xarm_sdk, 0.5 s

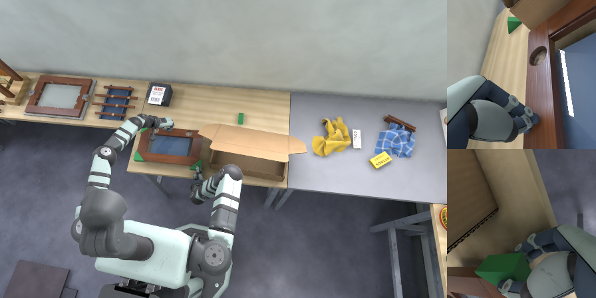R 475 -2 47, 93 38 0, 0 0 -100, 22, tips 13 20 104, 20 54 105, 6 54 106, -9 36 47. L 652 192 69, 2 -1 -100, -64 77 -2, 0, tips 13 -41 102, 19 -39 104, 4 -38 103, -8 -35 49. Base. Camera 64 -282 1397, 37 12 -92, 20 -98 -4
right.set_servo_cartesian([474.7, -1.8, 46.7, -90.1, 0.2, -67.8])
right.set_gripper_position(231)
right.move_thumb(13.1, 19.7, 104.5)
right.move_index(20.0, 54.1, 105.1)
right.move_middle(5.9, 54.3, 105.8)
right.move_ring(-8.6, 35.7, 46.6)
left.set_servo_cartesian([651.6, 191.7, 69.2, -178.6, 0.6, -140.2])
left.set_gripper_position(0)
left.move_thumb(12.6, -41.0, 102.4)
left.move_index(19.1, -38.5, 104.3)
left.move_middle(4.3, -37.9, 103.1)
left.move_ring(-8.5, -35.2, 49.0)
base.move(0.0, 0.0, 0.0)

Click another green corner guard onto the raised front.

right.set_servo_cartesian([486.1, 7.1, 45.9, -90.3, 0.3, -67.8])
right.set_gripper_position(73)
right.move_thumb(15.5, 43.4, 96.6)
right.move_index(18.1, 41.1, 100.3)
right.move_middle(5.0, 43.0, 101.5)
right.move_ring(-8.6, 35.3, 46.9)
left.set_servo_cartesian([648.0, 191.9, 53.1, -179.5, 0.2, -140.3])
left.move_thumb(14.6, -53.0, 97.3)
left.move_index(17.3, -33.1, 101.8)
left.move_middle(4.1, -33.7, 100.9)
left.move_ring(-8.5, -36.2, 47.9)
base.move(0.1, 0.0, 0.0)
